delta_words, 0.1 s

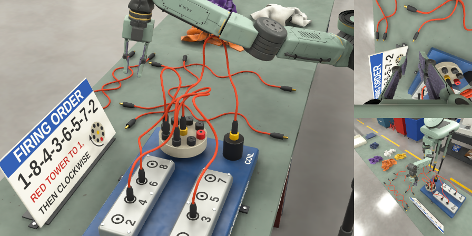R -126 693 1266, -16 98 -12, 99 16 -3, 28. Base. Camera 911, 0 57 82, 100 0 0

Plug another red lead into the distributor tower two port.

R left 6 down 58 away 18 tipnear 7 cw 13 tipright 3 B500500500
